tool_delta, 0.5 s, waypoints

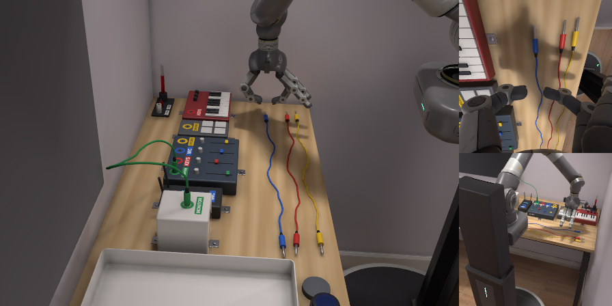R 142 663 1344, 6 100 -3, 99 -6 -11, 27, tips 0 -27 158, 30 124 157, 0 24 160, -30 124 157. Base. Camera 1564, 2 54 84, 100 -4 0

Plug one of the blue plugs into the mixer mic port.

R564498546501503489501t500500500i500500501m500500499r500500500 B500500500
